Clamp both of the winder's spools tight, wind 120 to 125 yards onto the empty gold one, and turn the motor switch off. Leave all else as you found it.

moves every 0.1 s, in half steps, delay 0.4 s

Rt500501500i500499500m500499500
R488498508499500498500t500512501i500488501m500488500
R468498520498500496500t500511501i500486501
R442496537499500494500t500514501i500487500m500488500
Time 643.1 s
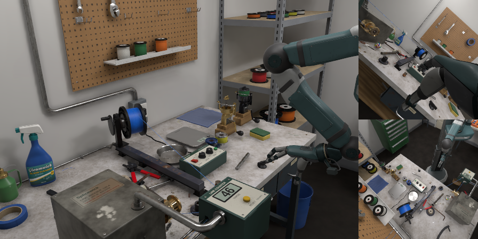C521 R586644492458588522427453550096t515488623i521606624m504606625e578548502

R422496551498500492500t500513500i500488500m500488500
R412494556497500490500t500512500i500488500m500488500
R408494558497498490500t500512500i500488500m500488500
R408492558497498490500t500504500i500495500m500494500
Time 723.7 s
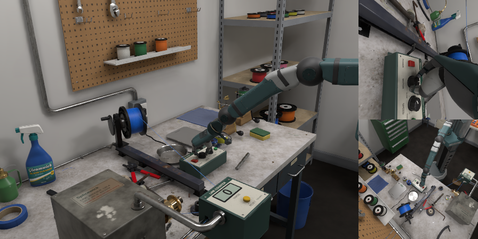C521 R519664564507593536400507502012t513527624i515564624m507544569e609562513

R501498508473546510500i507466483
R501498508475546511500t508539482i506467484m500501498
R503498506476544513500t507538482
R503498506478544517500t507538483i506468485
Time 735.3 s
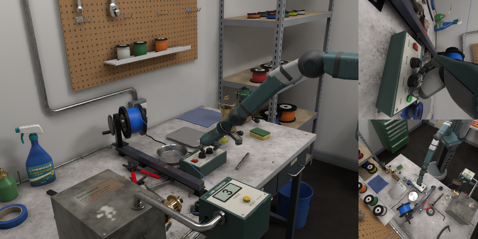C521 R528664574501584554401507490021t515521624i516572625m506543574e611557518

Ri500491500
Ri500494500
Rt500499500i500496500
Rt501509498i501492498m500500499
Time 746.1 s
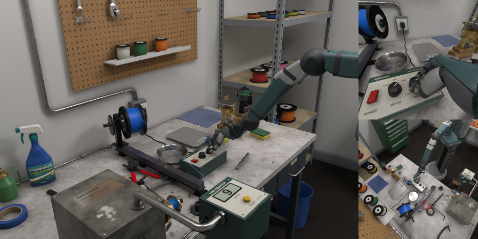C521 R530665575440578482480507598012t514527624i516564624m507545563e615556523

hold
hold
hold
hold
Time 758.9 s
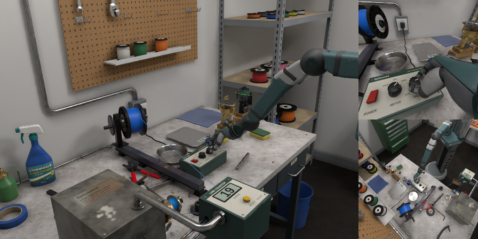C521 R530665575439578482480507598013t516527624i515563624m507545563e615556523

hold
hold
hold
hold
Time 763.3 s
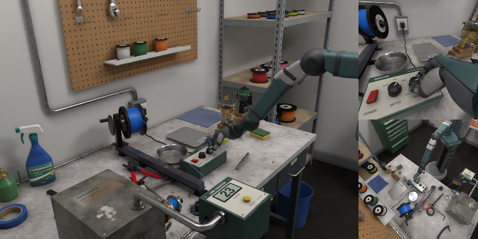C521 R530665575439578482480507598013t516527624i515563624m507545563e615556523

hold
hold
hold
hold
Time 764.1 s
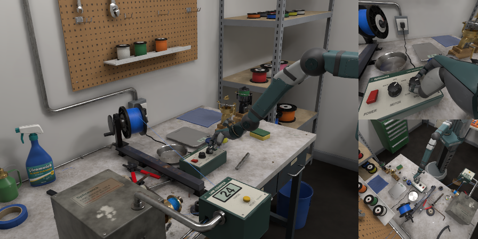C521 R530665575439578482480507598013t516527624i515563624m507545563e615556523

hold
hold
hold
hold
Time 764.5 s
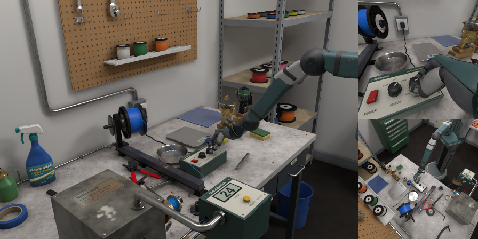C521 R530665575439578482480507598013t516527624i515563624m507545563e615556523

hold
hold
hold
hold
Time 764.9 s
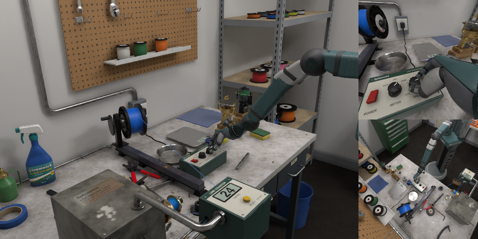C521 R530665575439578482480507598013t516527624i515563624m507545563e615556523

hold
hold
hold
hold
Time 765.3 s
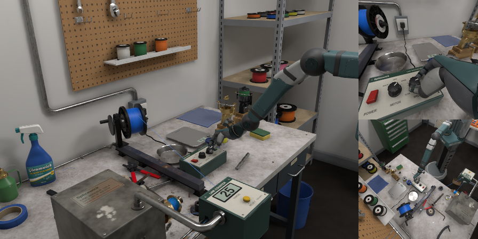C521 R530665575439578482480507598013t516527624i515563624m507545563e615556523

hold
Rt509542479i507467485
hold
hold
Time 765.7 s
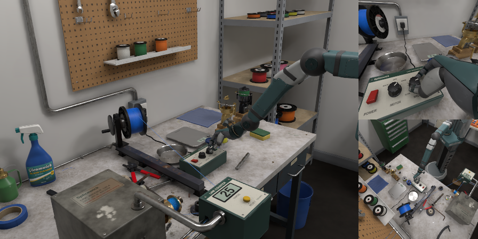C521 R530665575439578482480507598013t516527624i515563624m507545563e615556523

Rt509541480i506468485
Rt509540481i506470486
Rt509539482i506471487
hold
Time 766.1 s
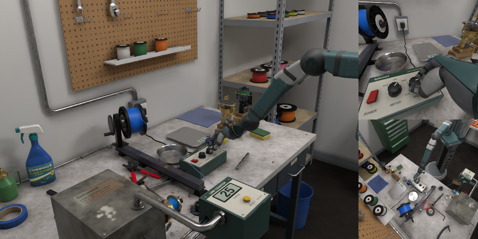C521 R530665575439578483480507598013t515527624i515563624m507545563e615556523

Rt509538482
hold
hold
hold
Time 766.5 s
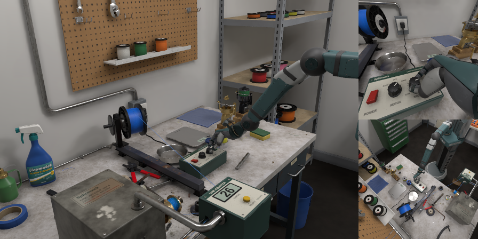C521 R530665575439578482480507598013t515526624i515563624m507545563e615556523

hold
hold
hold
hold
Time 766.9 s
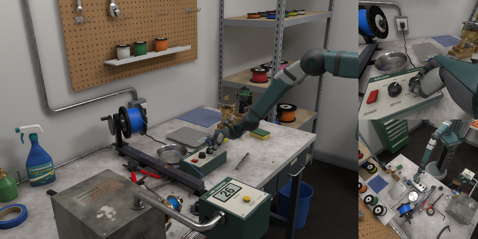C521 R530665575439578482480507598013t515526624i515563624m507545563e615556523

hold
hold
hold
hold
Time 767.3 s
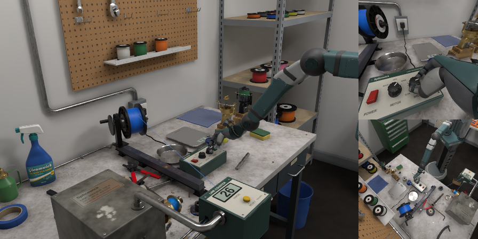C521 R530665575439578482480507598013t515526624i515563624m507545563e615556523

hold
hold
hold
hold
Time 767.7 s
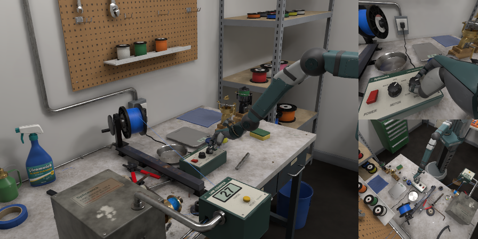C521 R530665575439578482480507598013t515526624i515563624m507545563e615556523

hold
hold
hold
hold
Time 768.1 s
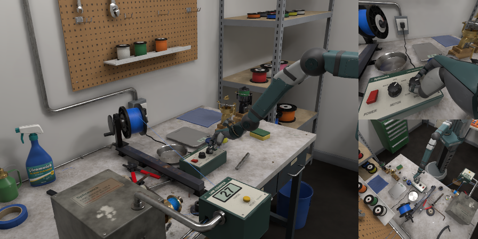C521 R530665575439578482480507598013t515526624i515563624m507545563e615556523

hold
hold
hold
hold
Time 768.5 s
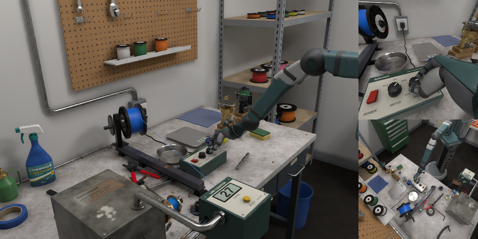C521 R530665575439578482480507598013t515526624i515563624m507545563e615556523

hold
hold
hold
hold
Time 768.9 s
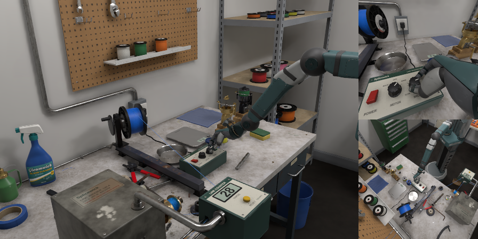C521 R530665575439578482480507598013t515526624i515563624m507545563e615556523

hold
hold
hold
hold
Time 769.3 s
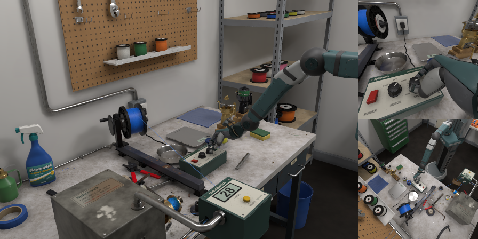C521 R530665575439578482480507598013t515526624i515563624m507545563e615556523

Ri505472488
hold
hold
Rt508540480i505469485
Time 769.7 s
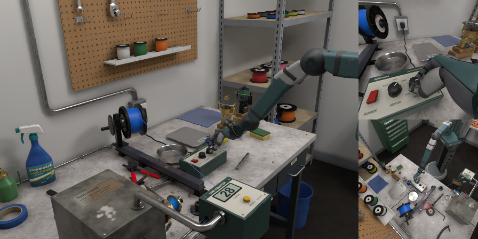C521 R530665575439578482480507598013t515526624i515563624m507545563e615556523

Rt508542479i505467484
hold
Ri506468485
Rt509541480i506469486
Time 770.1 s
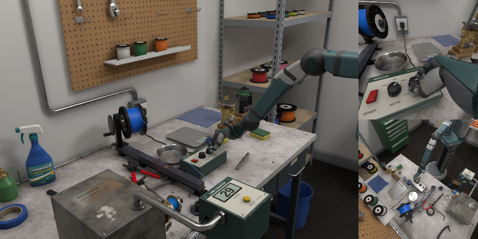C521 R530665575439578482480507598013t517526624i517564625m507545563e615556523

hold
Rt508540481i505470487
hold
hold
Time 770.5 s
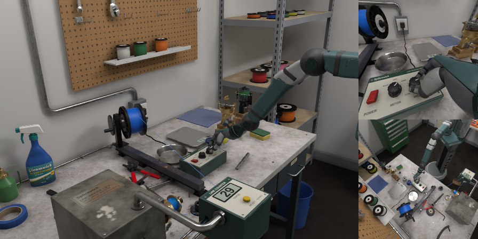C521 R530665575439578482480507598013t515526624i516563624m507545563e615556523

Rt509539482i505471487
hold
hold
hold
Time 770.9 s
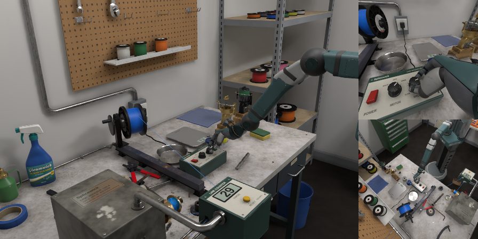C521 R530665575439578482480507598013t516526624i516564625m507545563e615556523

hold
Rt508538482i505472488
hold
hold
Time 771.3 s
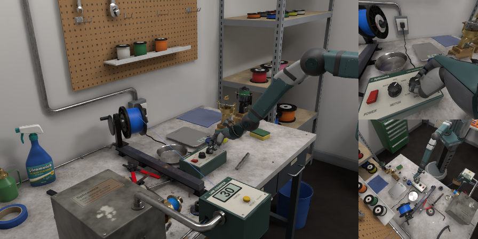C521 R530665575439578482480507598013t515526624i515563624m507545563e615556523

Rt508539481i504470486
Rt508541480i504468485
Rt509542479i505467484
hold
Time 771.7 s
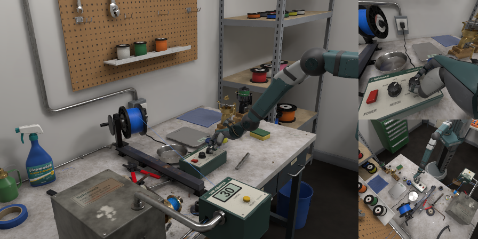C521 R530665575439578482480507598013t516526624i517564625m507545563e615556523

hold
Rt509541480i506469486
hold
Rt509540481i506471487
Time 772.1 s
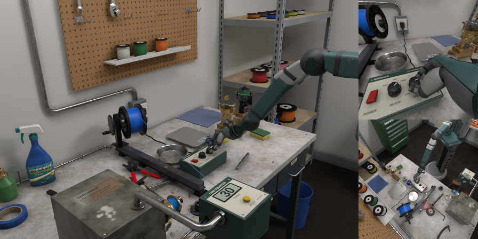C521 R530665575439578482480507598013t516526624i516563624m507545563e615556523

hold
Rt509539482i506472488
hold
hold
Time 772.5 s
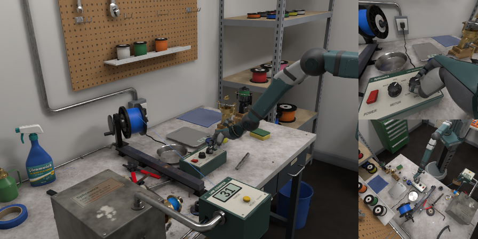C521 R530665575439578482480507598013t515526624i515563624m507545563e615556523

hold
hold
hold
hold
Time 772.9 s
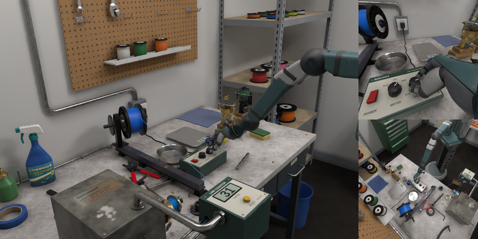C521 R530665575439578482480507598013t515526624i515564624m507545563e615556523

hold
hold
hold
hold
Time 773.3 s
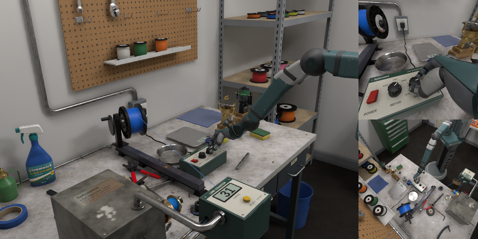C521 R530665575439578482480507598013t515526624i515564624m507545563e615556523

hold
hold
hold
hold
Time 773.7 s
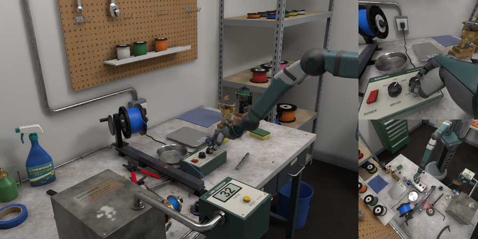C521 R530665575439578482480507598013t515526624i515564624m507545563e615556523

hold
hold
hold
hold
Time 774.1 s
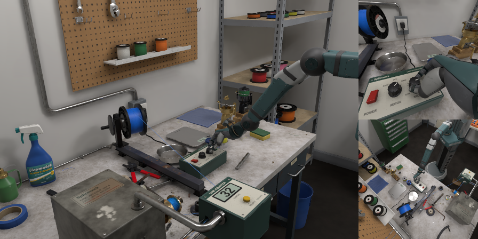C521 R530665575439578482480507598013t515526624i515564624m507545563e615556523

hold
hold
hold
hold
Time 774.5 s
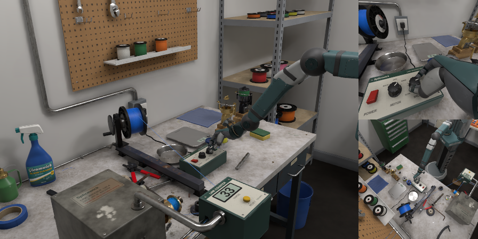C521 R530665575439578482480507598013t515526624i515564624m507545563e615556523

hold
hold
hold
hold
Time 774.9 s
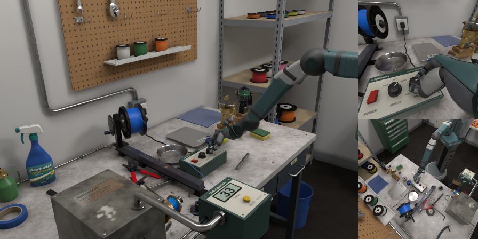C521 R530665575439578482480507598013t515526624i515564624m507545563e615556523

hold
hold
hold
hold
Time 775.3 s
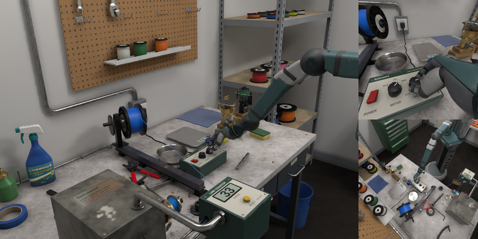C521 R530665575439578482480507598013t515526624i515564624m507545563e615556523

hold
hold
hold
hold
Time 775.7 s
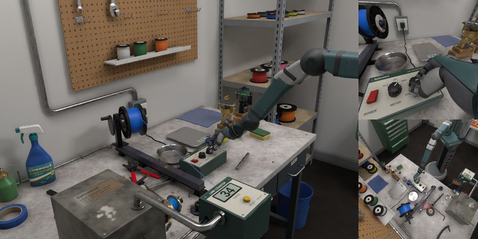C521 R530665575439578482480507598013t515526624i515564624m507545563e615556523

Rt508538482i505472488
hold
hold
Rt508540481i504470487
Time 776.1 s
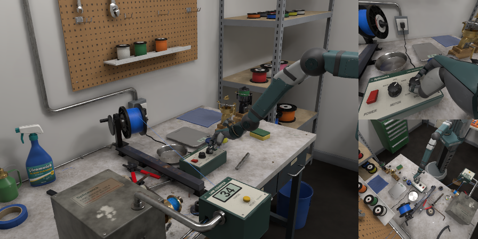C521 R530665575439578482480507598013t515526624i515564624m507545563e615556523

Rt508543478i504467484
Ri505466483
Ri506467484
Rt509541479i506469485
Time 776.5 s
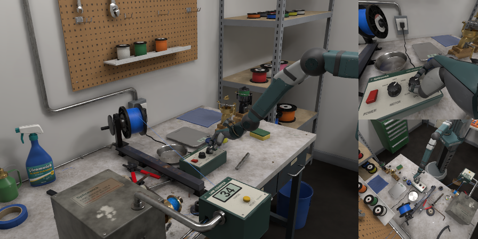C521 R530665575439578482480507598013t516527624i518564625m507545563e615556523

Rt509541480i505470486
Rt509540481i505470487
Rt509539481
Rt508540480i504469486
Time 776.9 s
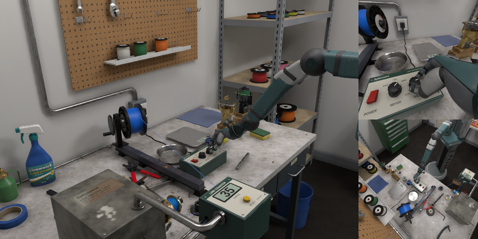C521 R530665575439578482480507598013t515527624i515563624m507545563e615556523

Rt508542479i504467485
Rt509543478i505467484
Rt509542478
Rt510541480i506469486
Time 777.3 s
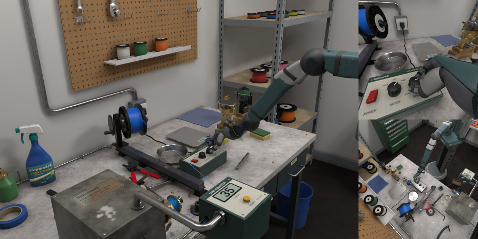C521 R530665575439578482480507598013t516527624i518564625m507545563e615556523

Rt509539481i505471487
Rt509538482i505472488
hold
hold
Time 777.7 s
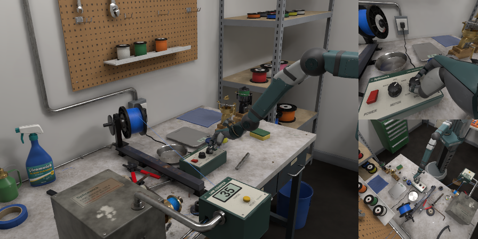C521 R530665575439578482480507598013t515527624i515564625m507545563e615556523

Rt509539481i504470486
hold
hold
Ri505471487
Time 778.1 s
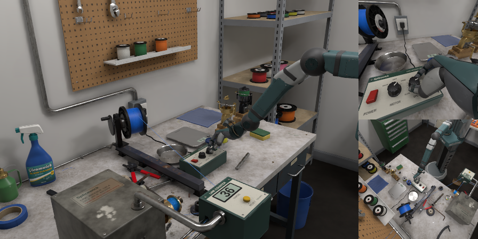C521 R530665575439578482480507598013t516527624i517564625m507545563e615556523

hold
Rt509538482i505472488
Ri504471487
Rt508540480i504470486
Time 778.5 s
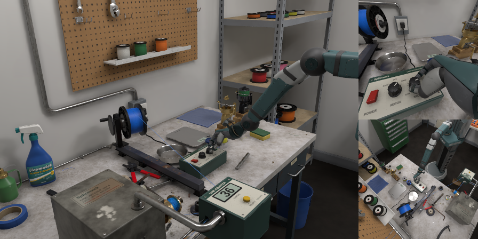C521 R530665575439578482480507598013t515527624i515564625m507545563e615556523

hold
Rt509539482i505471488
hold
hold
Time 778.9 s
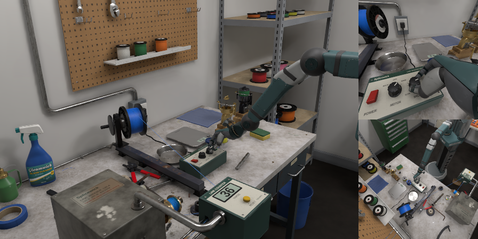C521 R530665575439578482480507598013t515527624i515564625m507545563e615556523

hold
hold
hold
hold
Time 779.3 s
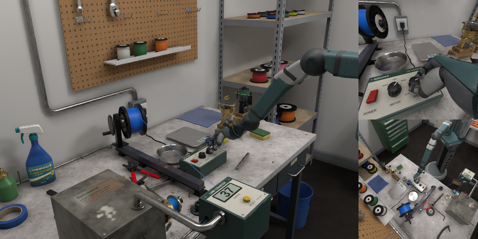C521 R530665575439578482480507598013t516527624i517564625m507545563e615556523

hold
Rt509538482
hold
hold
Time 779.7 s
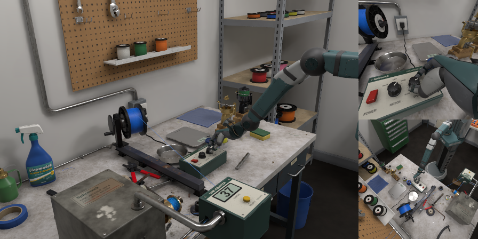C521 R530665575439578482480507598013t516527624i517564625m507545563e615556523

hold
hold
hold
hold
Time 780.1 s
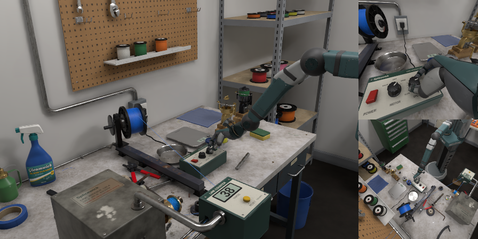C521 R530665575439578482480507598013t517526624i517564625m507545563e615556523

hold
hold
hold
hold
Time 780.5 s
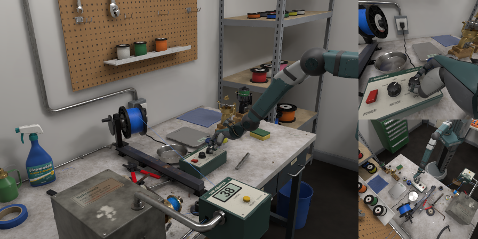C521 R530665575439578482480507598013t517526624i517564625m507545563e615556523

hold
hold
hold
hold
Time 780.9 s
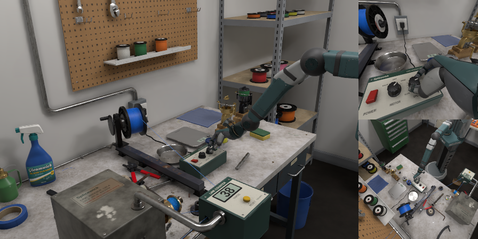C521 R530665575439578482480507598013t517526624i517564625m507545563e615556523

hold
hold
hold
hold
